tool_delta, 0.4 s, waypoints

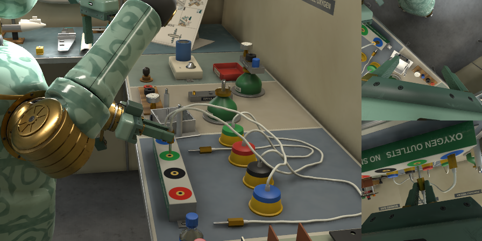R -23 487 976, 91 38 15, -16 0 99, 16. L -202 342 1207, 0 100 0, -67 0 74, 110. Base. Camera 590, 1 42 91, 100 -2 0

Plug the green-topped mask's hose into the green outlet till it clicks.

R516500506500500500484 B500500500
